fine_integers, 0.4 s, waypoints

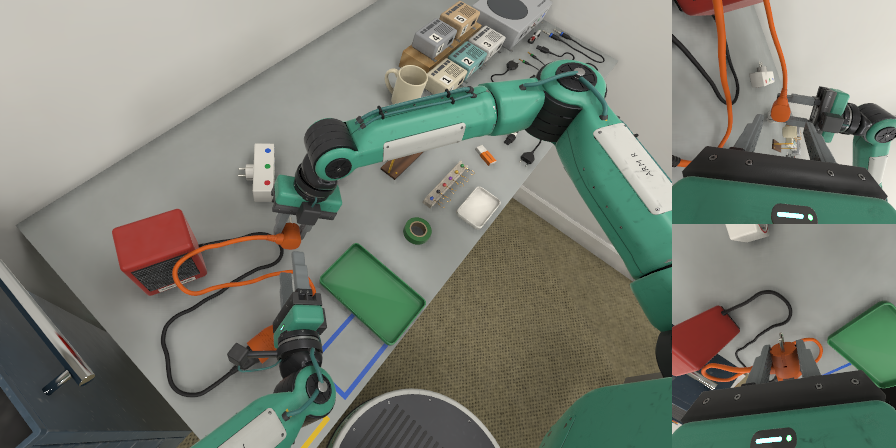R 635 -107 122, 9 34 -94, -66 -69 -31, 36. L 572 -48 143, 75 -64 -15, -10 -34 94, 60. Camera 399 126 764, 25 -42 -87, -74 -66 10
63461,-10666,12244,-26000,10008,575,3576,57184,-4835,14286,17409,4806,8652,5964

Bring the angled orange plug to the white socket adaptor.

63479,-10693,12271,-25938,10014,612,2639,61565,-8880,12635,17380,4892,8531,5964
